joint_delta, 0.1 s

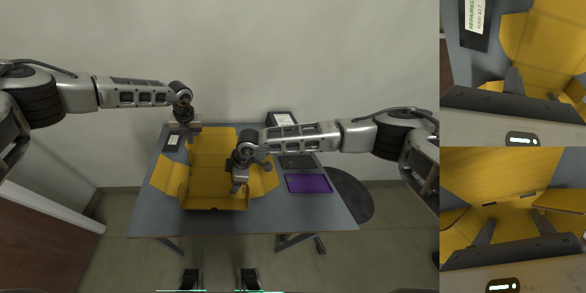R joints 77 26 -107 99 -104 62 -13, 394 -50 816, 0 14 -99, -100 1 0, 78. L joints 91 21 -112 73 -85 67 -129, 534 118 887, 6 0 -100, 0 -100 0, 0. Torso joints 440. Base. Head 0 48. Camera 117 0 1312, 67 0 -74, 0 -100 0

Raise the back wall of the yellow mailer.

R487497493487492487491501 L461477481453490461486500 B500500500
